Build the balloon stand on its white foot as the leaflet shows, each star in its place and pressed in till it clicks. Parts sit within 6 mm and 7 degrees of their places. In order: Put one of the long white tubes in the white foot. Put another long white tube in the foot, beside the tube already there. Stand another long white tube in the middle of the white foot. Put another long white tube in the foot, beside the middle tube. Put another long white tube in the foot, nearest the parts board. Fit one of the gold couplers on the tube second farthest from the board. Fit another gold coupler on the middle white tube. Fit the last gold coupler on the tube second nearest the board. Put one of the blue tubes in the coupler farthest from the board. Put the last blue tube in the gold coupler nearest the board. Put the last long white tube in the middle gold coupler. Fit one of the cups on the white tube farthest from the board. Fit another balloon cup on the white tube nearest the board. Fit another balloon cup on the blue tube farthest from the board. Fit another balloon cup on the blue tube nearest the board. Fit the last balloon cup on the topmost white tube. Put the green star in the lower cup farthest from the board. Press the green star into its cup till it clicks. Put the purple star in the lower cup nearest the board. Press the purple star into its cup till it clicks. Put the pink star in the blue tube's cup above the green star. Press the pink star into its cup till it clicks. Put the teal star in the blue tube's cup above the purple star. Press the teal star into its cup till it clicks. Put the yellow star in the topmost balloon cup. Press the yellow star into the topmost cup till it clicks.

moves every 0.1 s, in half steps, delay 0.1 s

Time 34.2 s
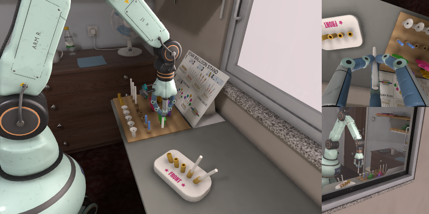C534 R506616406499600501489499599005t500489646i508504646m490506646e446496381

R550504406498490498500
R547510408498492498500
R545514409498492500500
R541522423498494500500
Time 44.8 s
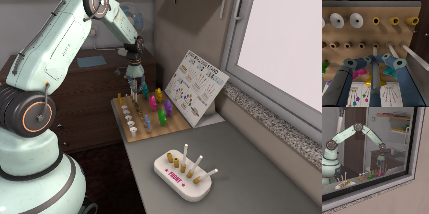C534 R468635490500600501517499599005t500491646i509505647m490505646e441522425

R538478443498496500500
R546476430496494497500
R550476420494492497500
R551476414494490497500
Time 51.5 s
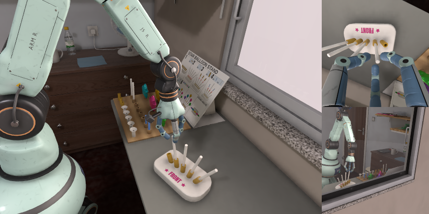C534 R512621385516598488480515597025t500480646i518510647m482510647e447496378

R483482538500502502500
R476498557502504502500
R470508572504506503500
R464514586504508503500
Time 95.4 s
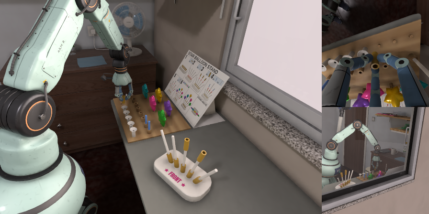C534 R453641479500600500546500589011t500486646i511506646m488507647e435517423

R552468416494484497500
R555472411492482497500
R553474409492480497500
R553474411490480497500
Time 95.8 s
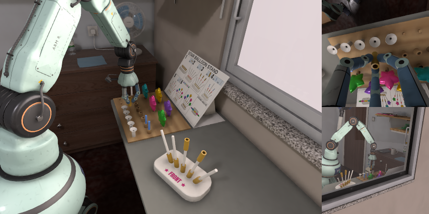C534 R464634461502600496534503594011t500486646i511506646m488507647e438508412

R555472409490480497500
R555472409490478497500t500509496i490496495
R555470411490476497500
R555468413490478497500
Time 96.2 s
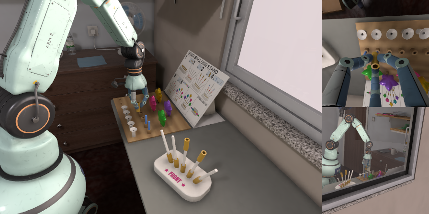C534 R478627438506599491517508598011t500486646i511506646m488507647e439500398

R555464413490478497500
R555462413490476497500
R555460413490478497500
R553460411490480497500
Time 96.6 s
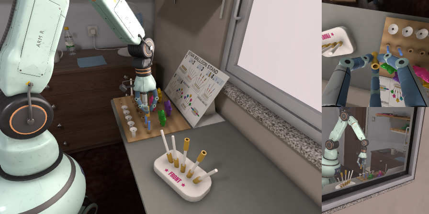C534 R488620422509599487502513599011t500486646i511506646m488507647e438496390

R553458415491480495500
R552458416491482495500
R552458416492484497500m512492492
R549468422492486499500
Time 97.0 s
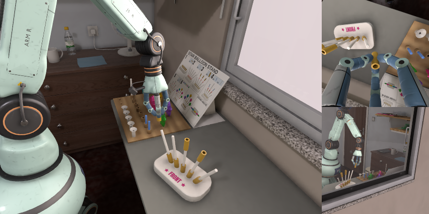C534 R500611403514598483488518598011t500486646i511506646m488507647e435492381

R544478433494490497500
R533496454496494497500
R522514471496496497500
R512520484
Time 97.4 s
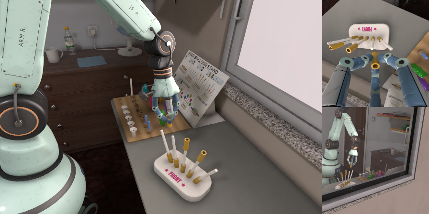C534 R508608390516597482482521596011t500486646i511506646m488507646e435491377

R505510495498498500500
hold
R500500500
hold
R502504498502500498500
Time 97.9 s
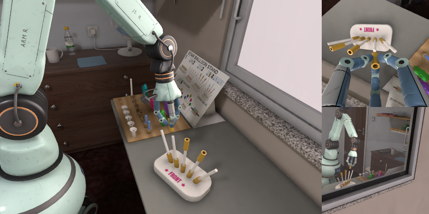C534 R509610389517597481481522596011t500486646i511506646m488507646e437492378

R503512496506500499500
R503518494508498499500
R505520493506498499500
R505518495
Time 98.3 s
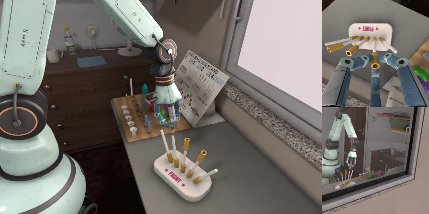C534 R510613388517597484480519596011t500486646i511506646m488507646e438492377

R502512498502500500500
R502508498
R502508498
R502510498
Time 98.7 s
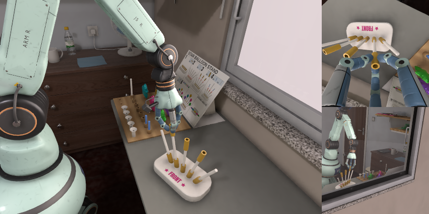C534 R510616387517597486480517596011t500486646i511506646m488507646e440493378

R500510498
R500508498
hold
hold
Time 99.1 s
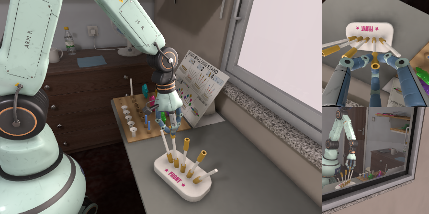C534 R511618387518597486480517596011t500486646i511506646m488507646e442494378

hold
R502506498
R503514496
R503518496
R502516498t500507497i492497497m509494495
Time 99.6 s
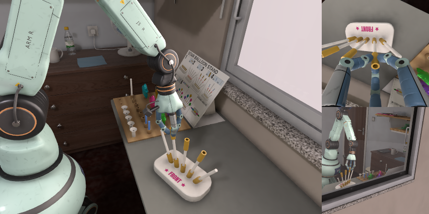C534 R511619386517597486480517596011t500486646i511506646m488507646e443494378

Rt500502499i497499499m503498499
Rt500499500i501500500m499500500
Rt500497500i503501500m497501500
Rt500495500i504503500m496502500
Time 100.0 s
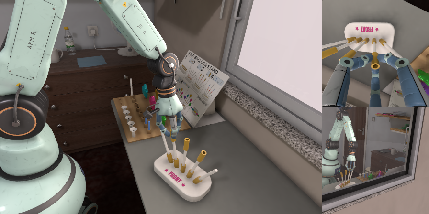C534 R511621386518597486480517596014t500485647i513507647m487507647e444495379

Rt500491500i508505500m493504500
Rt500494500i506504500
R500500500m497502500
Rm499501500
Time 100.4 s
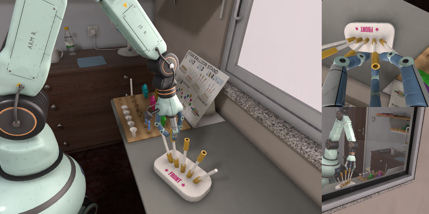C534 R511621386517597486480517596028t500477647i519511647m481510647e445495379

hold
hold
R498482502
R493464505
R491458509
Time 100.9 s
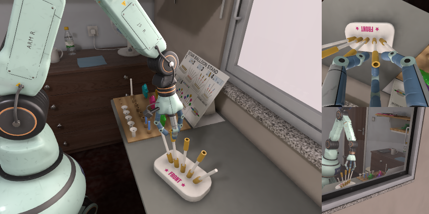C534 R511619386518597486480517596030t500477647i520511647m480511647e443495378

R490462513500502502500t500501500m501500500
R486476524502504502500t500504499i495497498m505497498
R481494538504506503500t500503500i498499500m502499500
R474514553505510505500t500503499i496498499m504498499
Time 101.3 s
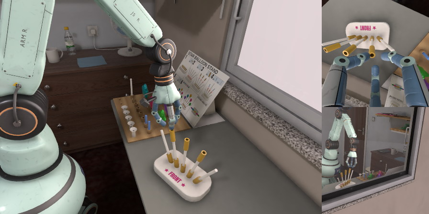C534 R508612391517598487482516597025t500479646i518510646m482510646e437492377

R470526567507514505500t500499501i501501501m499501501
R467536576509518507500t500499501i501500501
R464538582511520508500
R464540582511520508500
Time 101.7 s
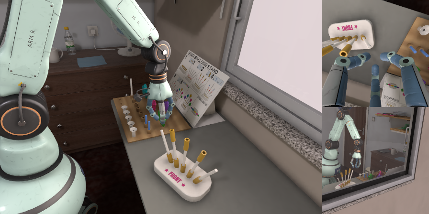C534 R501618406511599490493511599025t500479647i518510647m483510647e440494382

R466538582511520508500
R466538584511520510500
R466538582511520510500
R470542570511518508500
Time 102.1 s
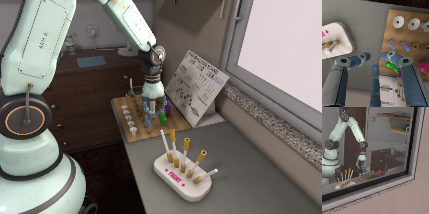C534 R493626424504600496507504600026t500479647i518510647m482511647e444498390

R476544553509512505500
R487542533506508503500
R494538515504506503500
R497522506
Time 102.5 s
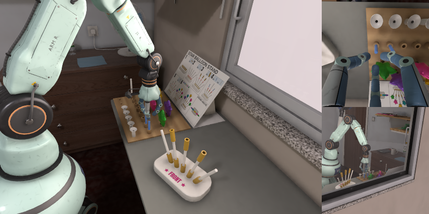C534 R489636434500600500516500599026t500479647i518510647m482511647e448504397

R500506500
hold
hold
R500514500
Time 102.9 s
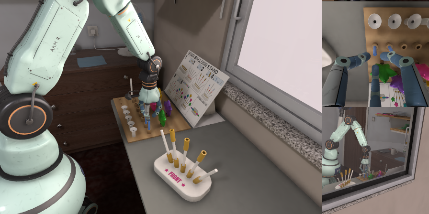C534 R489637434500600501517499599026t500479647i518510647m482511647e450505399

R500530500
R500540500
R500544500500500498500
R500540500
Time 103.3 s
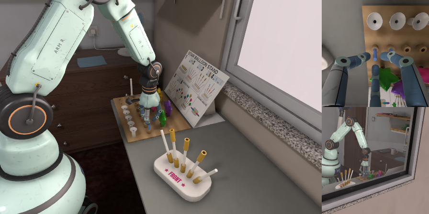C534 R489644434500600501517499599026t500479647i518510647m482511647e452508401

R500530500
R500516500
hold
hold
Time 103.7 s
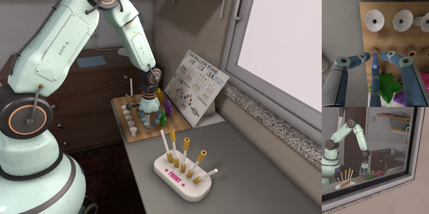C534 R489649434501600501517499599026t500479647i518510647m482511647e455512404

Rt500506500i495497500m504497500
hold
Rt500506500i495497500m505497500
Rt500506500i494497500m505497500
Rt500506500i494497500m505497500
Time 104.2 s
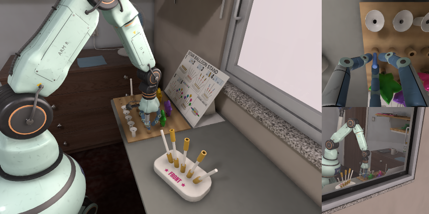C534 R489649434501600501517499599014t500486647i513507647m486508647e455512404

Rt500506499i494497499m505497499
Rt500502499i496498499m505497499
Rt500504498i495497497m505498498
Rt500507496i491495494m508495495
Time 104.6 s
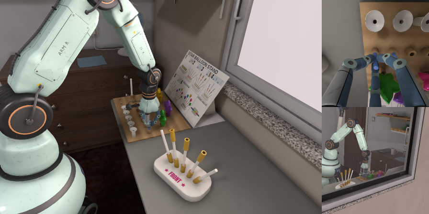C534 R489649434501600501517499599007t500489647i510506648m489506647e455512404

Rt500509495i489494493m510495493
Rt500507496i491495495m508496495
Rt500506497
hold
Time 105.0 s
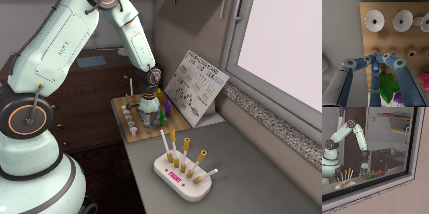C534 R489649434501600501517499599005t500490646i509505647m490506646e455512404

hold
R500482500
R500464500
R502456498
R505456495
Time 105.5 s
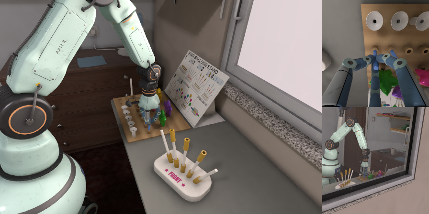C534 R489643434501600501517499599005t500490646i509505647m490506646e452508401

R518454484502498502500
R536456471502494502500
R553458453503492505500
R561458440505492505500
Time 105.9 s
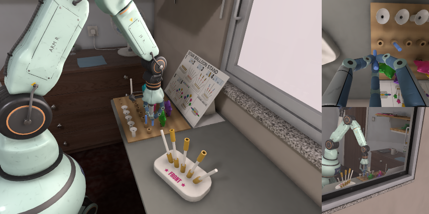C534 R496633428499600503513497599005t500490646i509505647m490506646e451504394

R566458431505490505500
R565458428505490505500
R563460426505488505500t500508497i490494495m510495495
R559460426507488505500t500508496i489493493m511494494
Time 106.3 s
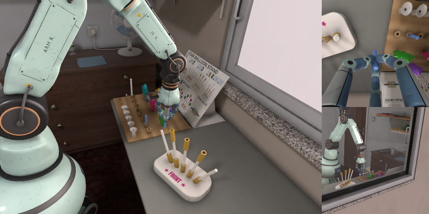C534 R508625415495600507507493600005t500490646i509505647m490506646e453502387

R557460423507488505500t500509496i488493493
R558458421507486505500
R556458421507486505500
R552456418507486505500
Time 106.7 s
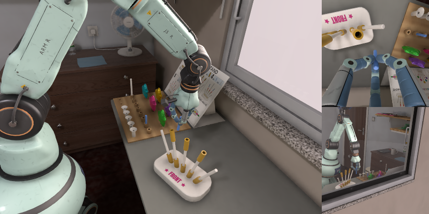C534 R521616398490599513497487599005t500491647i509505647m490505646e458502379

R548456418505488505500
R546458418505488505500
R544458417505488505500
R540458417505490505500
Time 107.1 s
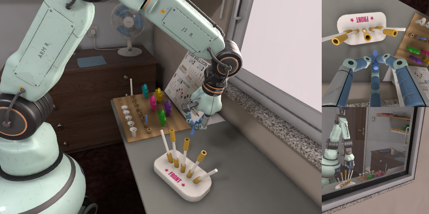C534 R531606380485597517488482598005t500491647i509505647m490505646e463504371

R534462420505490505500
R527470425503492505500
R519482438502496502500
R511496453502496500500
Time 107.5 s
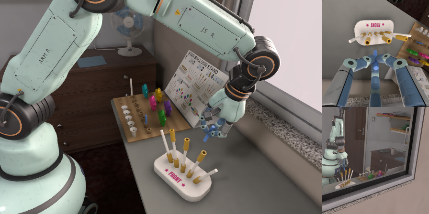C534 R538599363481596519483478596005t500491647i509505647m490505646e469508363

R504512474
R497524492
R496518499
hold
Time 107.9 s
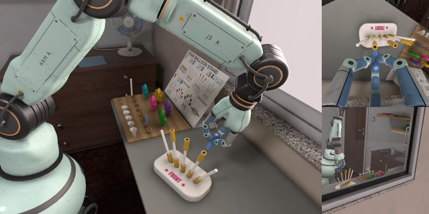C534 R538601358480596520481477595005t500491647i509505647m490505646e471509359

hold
R496504497502500498500
R493510495503500496500
R493512495503502496500
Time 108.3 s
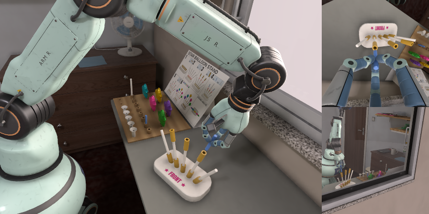C534 R538602357481596520481476595005t500491647i509505647m490505646e471509359

R494510499
R496510499502500498500
R498508502
R498510502
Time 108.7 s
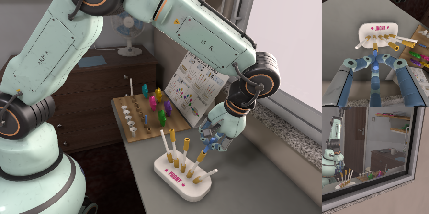C534 R537605357483596522481475595005t500491647i509505647m490505646e470508359

R498510502
R498510502
R500508502
R500504502
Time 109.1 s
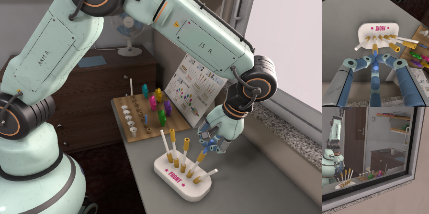C534 R536607357483596522481475595005t500491647i509505647m490505646e470509359

hold
R500500500m512495494
hold
R500502500
R498508502
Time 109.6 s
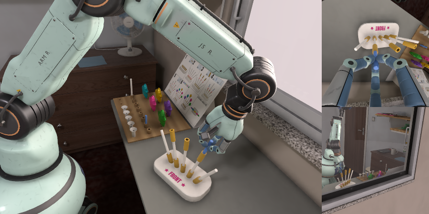C534 R536607358483596522481475595005t500491647i509505647m490506646e470509359

R497514504
R497516504
R498514502t500506496i491494495m509496495
R498508502t500502499i497498499m503499499
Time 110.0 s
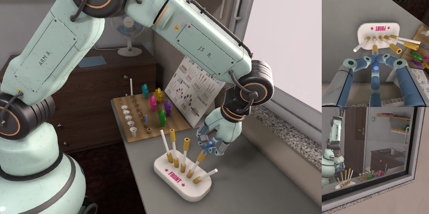C534 R536610358483596522481475595005t500491647i509505647m490506646e471509359

Rt500499500i501501500m499501500
R500502500t500497500i503502500m497502500
Rt500495500i504502500m496502500
Rt500489500i508505500m491505500
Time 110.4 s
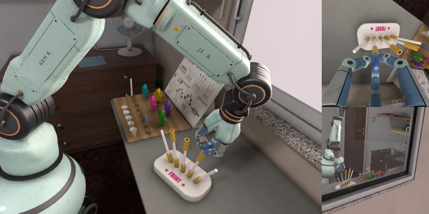C534 R536611358483596522481475595010t500488647i511507647m488507647e471509359

Rt500492500i506504500m494503500
Rm497502500
hold
hold
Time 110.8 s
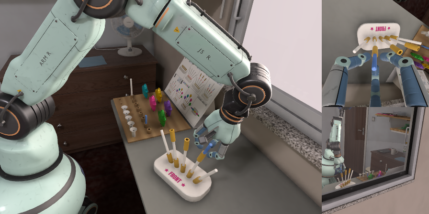C534 R536611358483596522481475595025t500479647i518511647m482510647e471509359

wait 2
R503480496
R507460491
R505452491
R501456494
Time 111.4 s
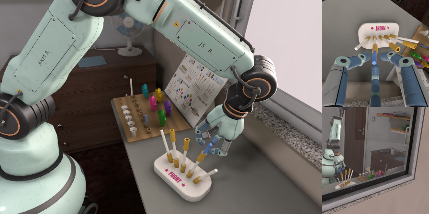C534 R537605357483596522481475595025t500479647i518511647m482510647e470509359

R486468510498502500500
R469480530
R452494552498504500500
R440504566496508499500
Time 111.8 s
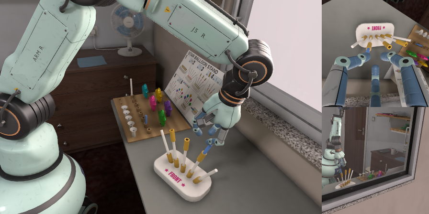C534 R532599361484596521482476595025t500479647i518511647m482510647e465505361

R434514578494508497500
R434518584492510497500
R438522584492510497500
R439526586494510497500
